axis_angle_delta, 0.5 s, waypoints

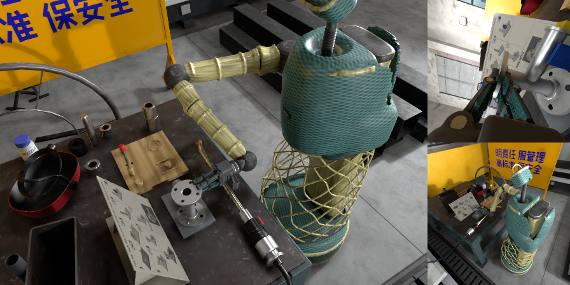R 663 144 169, 98 19 3, 3 2 -100, 10. Base. Camera 852 954 1226, -22 -67 -71, -93 37 -6

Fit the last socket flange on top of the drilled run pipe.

position: -0.1 0.0 -0.6; rotation: 0.25 -0.97 0.03 0.9; gripper: 0.0
base: 0.0 0.0 0.0
